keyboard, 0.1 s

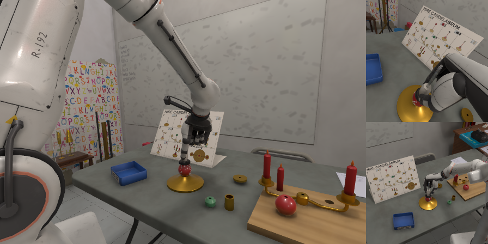R -1 245 723, -27 96 6, 16 -2 99, 10, tips 21 43 176, 23 86 178, 9 62 98, -14 57 88, -30 56 79. Base. Camera 378, 0 16 99, 100 3 0

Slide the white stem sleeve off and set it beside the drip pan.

> r10 x10 middle 0 0 -2 ring 0 0 -2 little -1 1 -1
